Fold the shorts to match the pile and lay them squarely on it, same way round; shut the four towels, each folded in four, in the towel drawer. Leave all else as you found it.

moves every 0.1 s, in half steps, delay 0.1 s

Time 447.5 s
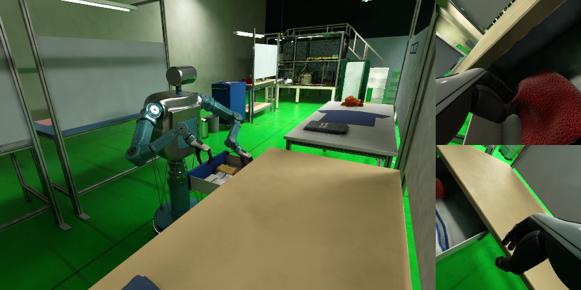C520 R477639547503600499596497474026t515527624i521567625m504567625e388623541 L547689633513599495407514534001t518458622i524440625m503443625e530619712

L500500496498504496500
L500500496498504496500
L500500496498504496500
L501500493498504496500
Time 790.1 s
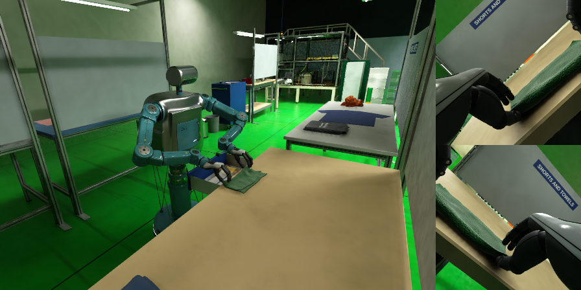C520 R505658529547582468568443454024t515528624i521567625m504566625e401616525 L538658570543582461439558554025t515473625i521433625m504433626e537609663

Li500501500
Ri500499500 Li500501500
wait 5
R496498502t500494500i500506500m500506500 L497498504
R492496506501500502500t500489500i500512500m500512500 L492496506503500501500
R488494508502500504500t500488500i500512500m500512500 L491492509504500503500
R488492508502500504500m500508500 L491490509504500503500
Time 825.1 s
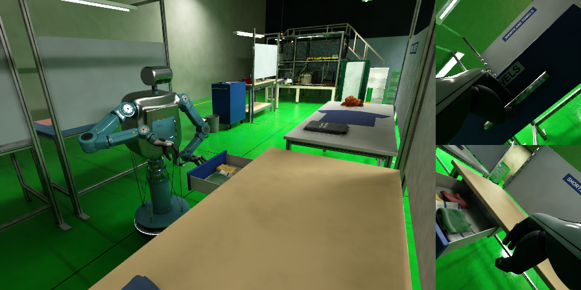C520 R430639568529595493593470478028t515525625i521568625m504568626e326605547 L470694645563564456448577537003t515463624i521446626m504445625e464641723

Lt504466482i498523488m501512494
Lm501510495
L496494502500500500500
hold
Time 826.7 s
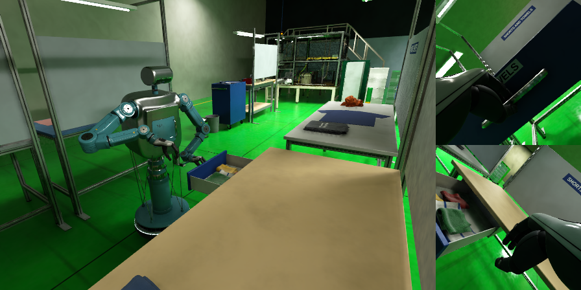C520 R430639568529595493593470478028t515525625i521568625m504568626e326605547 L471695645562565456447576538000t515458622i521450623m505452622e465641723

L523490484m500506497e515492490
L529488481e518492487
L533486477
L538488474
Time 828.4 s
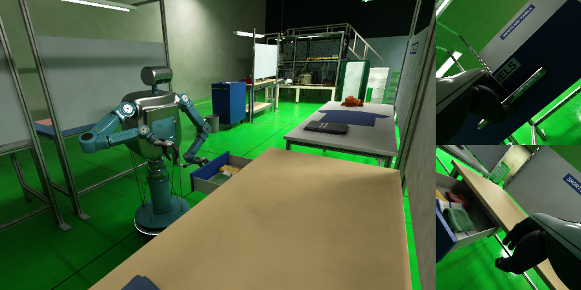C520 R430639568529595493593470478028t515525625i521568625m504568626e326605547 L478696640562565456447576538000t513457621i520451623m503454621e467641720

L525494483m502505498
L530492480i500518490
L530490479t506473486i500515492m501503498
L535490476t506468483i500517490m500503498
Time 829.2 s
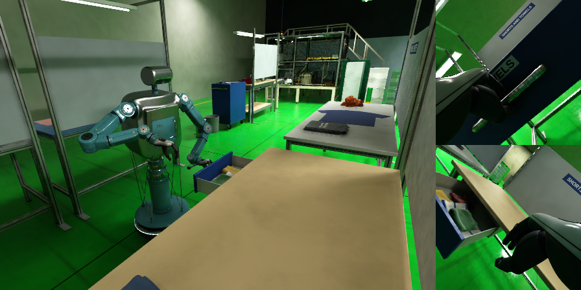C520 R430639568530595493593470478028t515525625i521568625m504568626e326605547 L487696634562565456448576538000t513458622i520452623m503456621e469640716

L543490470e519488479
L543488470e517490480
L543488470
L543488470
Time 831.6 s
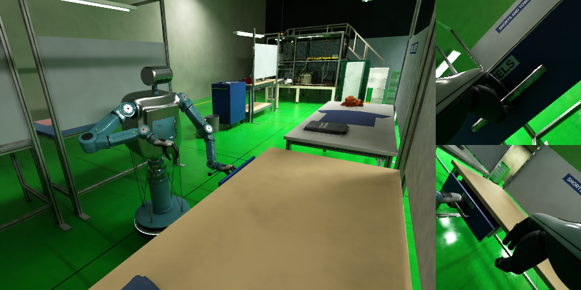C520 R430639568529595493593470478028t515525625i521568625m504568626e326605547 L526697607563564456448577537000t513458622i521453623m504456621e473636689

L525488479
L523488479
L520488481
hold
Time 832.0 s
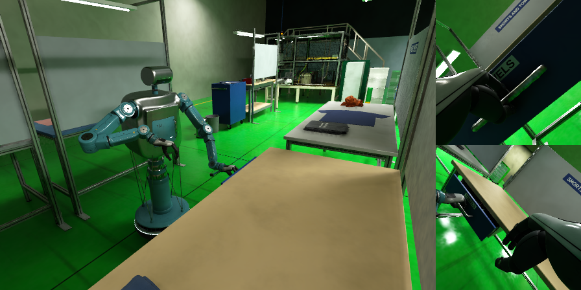C520 R430639568529595493593470478028t515525625i521568625m504568626e326605547 L530697604563564456448577537000t513458622i521453623m504456621e471635685

hold
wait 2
B502500500
B504500500
B507500500
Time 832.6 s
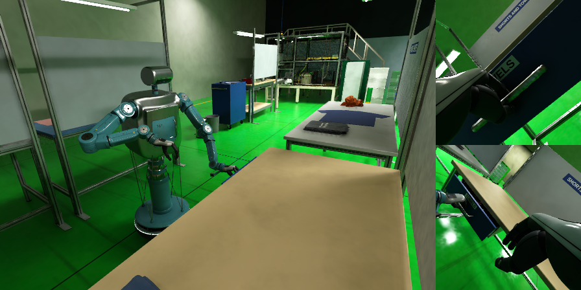C520 R430639568530595493593470478028t515525625i521568625m504568626e326605547 L530696604563564456448577537000t513458622i521453623m504456621e471635683

B510501500
B512501500
B513501500
B514501500
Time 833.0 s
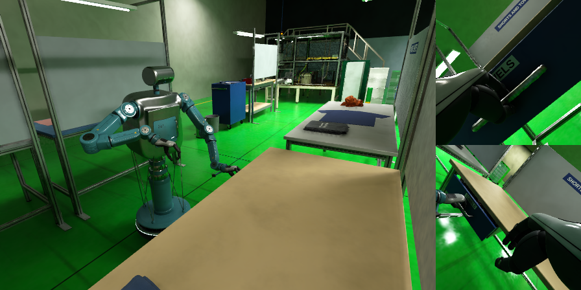C520 R434639565529595493593470478028t515525625i521568625m504568626e330605544 L534697601563564456448577537000t513458622i521453623m504456621e476635680

B515501499
B515501499
B514500500
B513500500
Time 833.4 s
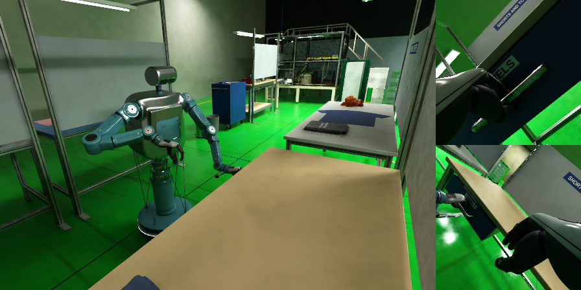C520 R438639562529595493593470478028t515525625i521568625m504568626e334605541 L539697598563564456448577537000t513458622i521453623m504456621e480635678

B512501500
L502500499500500500500t506468483 B499500500
hold
hold
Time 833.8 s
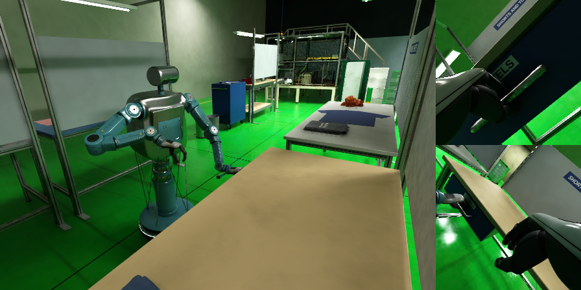C520 R441639560529595493593470478028t515525625i521568625m504568626e336605539 L540697597564563455449578536000t513456622i521452623m503455621e481635676

hold
Li498518490
hold
hold
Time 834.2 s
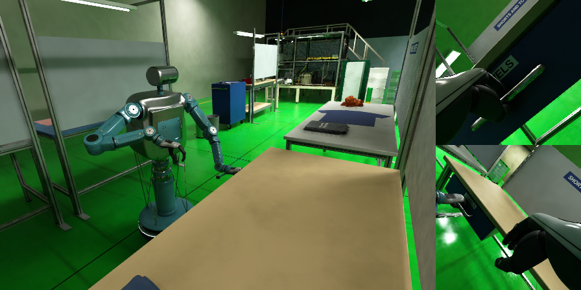C520 R440639560529595493593470478028t515525625i521568625m504568626e336605539 L540697597563563455448578536000t513456622i521452623m503455621e481635676

Lm501504498
Lt506471483i499518490
Lt506472483m501503499
L500500500500500500500i500517490m500503499
Lt505473482
Li501516490m500502498
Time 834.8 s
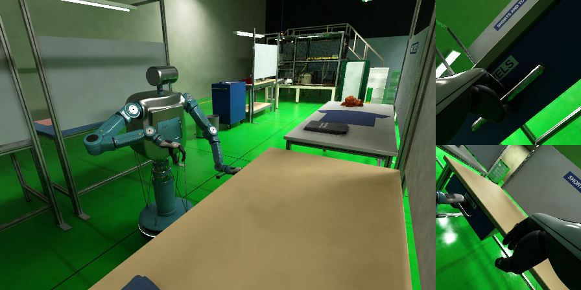C520 R440639560529595493593470478028t515525625i521568625m504568626e336605539 L540697597564563455449578536000t512455621i519451624m503454622e481636675

Lt505475483
Lt505476483i503516491m499502498
Lt504478485i504515491m499502499
L501498502501500502500t503486490i505509495m498497501
L499496503t501509500i506491503m497484505
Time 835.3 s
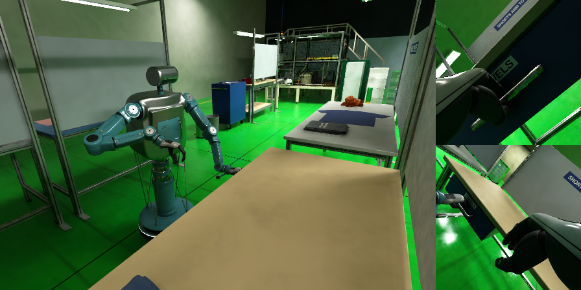C520 R440639560529595493593470478028t515525625i521568625m504568626e336605539 L540697597564563455448578536000t512456619i517450622m503454621e481635676

L497494504501500502500t500528503i506472506m497471506
L497494504t499534504i502473505m498469506
L501492502t500524503i500475502m500471504
L508488498t501508501i500479500m502477502
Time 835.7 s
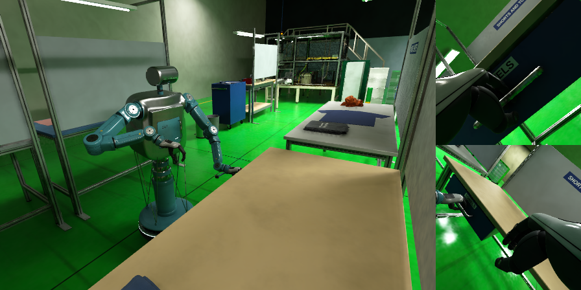C520 R440639560530595493593470478028t515525625i521568625m504568626e336605539 L538697598563564456447577537025t512478622i523437626m501439624e482636679

L508488498t501500501i499481499m503478501
L510488497t501497501i499483499m503479501
L510490497i498485499m503480501
L510490497t501498501m503482502
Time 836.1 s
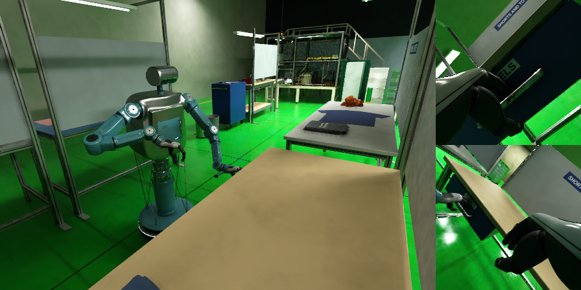C520 R440639560530595493593470478028t515525625i521568625m504568626e336605539 L537696599563564455448577536043t514486623i522426625m504429624e483636681

L508490498t501498501i498490500
L508490498m502485502
L506490499i499493500
L503488501i500495501
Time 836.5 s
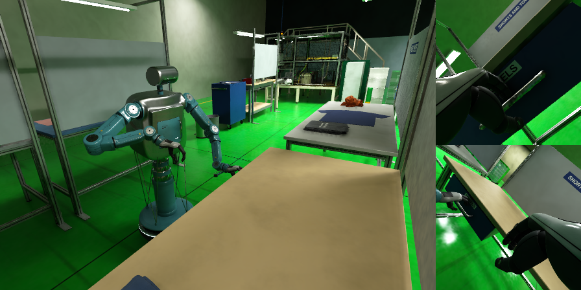C520 R440639560530595493593470478028t515525625i521568625m504568626e336605539 L536695599563563455448577536046t514483624i520421624m506423625e484635682

L498484505t500499500m501489501
L491482509i500498501m500491501
L483478515i500501501m499495501
L476478519i501505501m498499501
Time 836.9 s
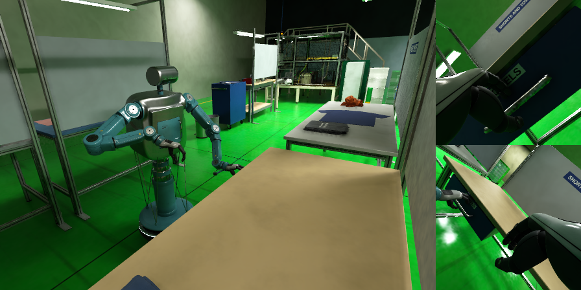C520 R440639560529595493593470478028t515525625i521568625m504568626e336605539 L535691600563563455448577536051t515482624i520417625m507415625e486634686

L477476521504502503500i501506500m498509500
L480474519504502504500i501505500m498510499
L482468522503502505500i501504499m499509499
L479462529504502507500i500502500
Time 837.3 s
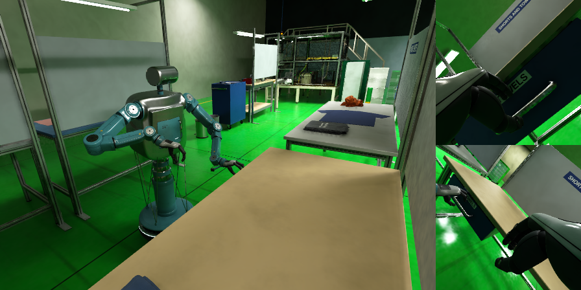C520 R440639560529595493593470478028t515525625i521568625m504568626e336605539 L531686604562565456447576538046t515482624i521423626m504420626e490633695

L477454534506502508500i500501500e528470551
L478448536507502510500
L480444537507502510500
L482444536507502510500
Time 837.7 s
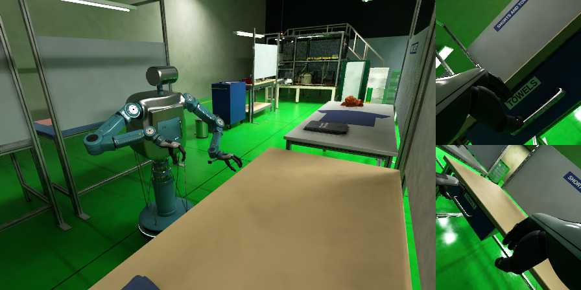C520 R440639560530595493593470478028t515525625i521568625m504568626e336605539 L526677611557571458443571542042t515482624i521425625m504424625e495627705

L485444537510502511500
L487442538510502511500
L490442538508502512500e521450546
L493444539508502512500
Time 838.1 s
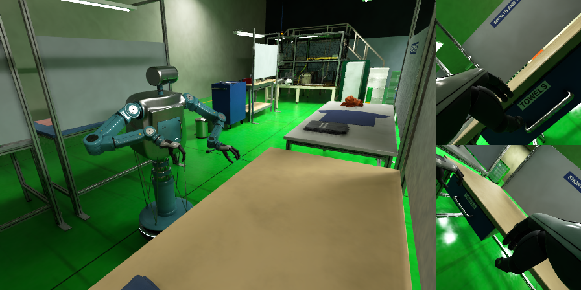C520 R440639560530595493593470478028t515525625i521568625m504568626e336605539 L522665619551577462438563547042t515482624i521425625m504424625e499619716

L498448537507502510500
L501452533507502510500
L501460529506502508500
L500468522505502506500
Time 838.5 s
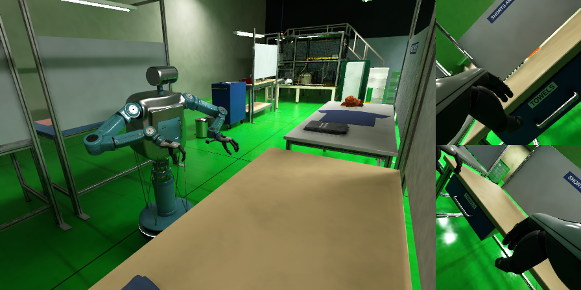C520 R440639560530595493593470478028t515525625i521568625m504568626e336605539 L521654627544583466434556551042t515482624i521425625m504424625e501609725

L500480513
hold
hold
hold
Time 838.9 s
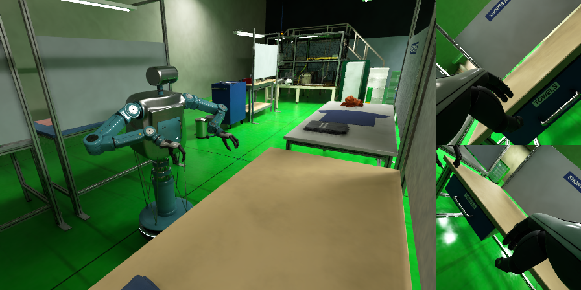C520 R440639560529595493593470478028t515525625i521568625m504568626e336605539 L521650630541585467433553553042t515482624i521425625m504424625e502605729

E494498
E473494
E442487
E410481
E391476
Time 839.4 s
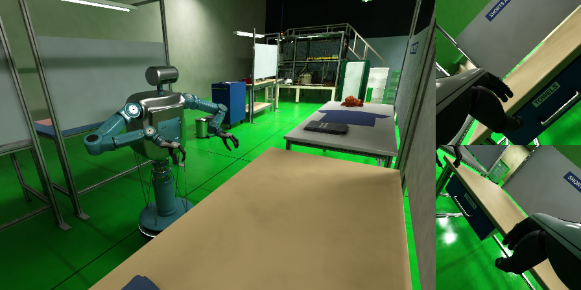C520 R440639560529595493593470478028t515525625i521568625m504568626e336605539 L521650630541585467433553553042t515482624i521425625m504424625e502605729

E390476
E409480
E443488
hold
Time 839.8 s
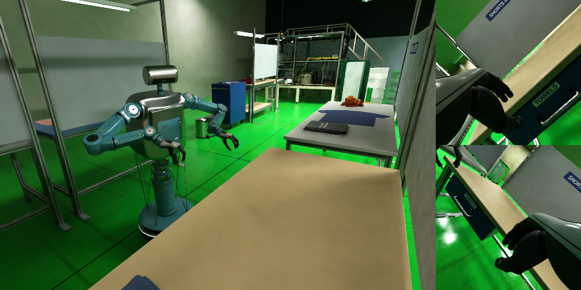C520 R440639560529595493593470478028t515525625i521568625m504568626e336605539 L521650630541585467433553553042t515482624i521425625m504424625e502605729

hold
hold
hold
hold
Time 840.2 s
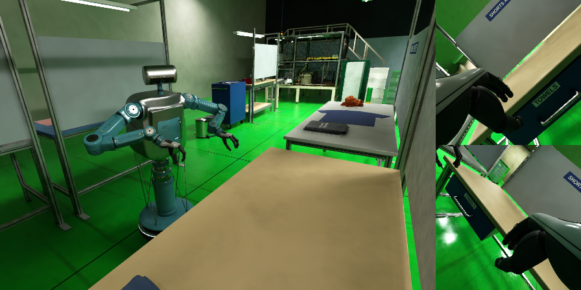C520 R440639560529595493593470478028t515525625i521568625m504568626e336605539 L521650630541585467433553553042t515482624i521425625m504424625e502605729

hold
hold
hold
hold
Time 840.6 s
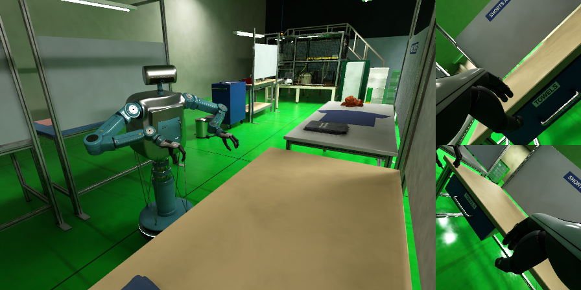C520 R440639560529595493593470478028t515525625i521568625m504568626e336605539 L521650630541585467433553553042t515482624i521425625m504424625e502605729

hold
hold
hold
hold
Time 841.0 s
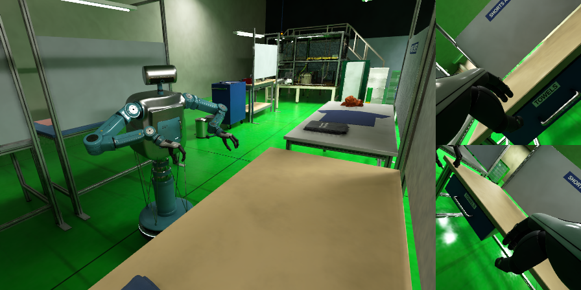C520 R440639560529595493593470478028t515525625i521568625m504568626e336605539 L521650630541585467433553553042t515482624i521425625m504424625e502605729

done
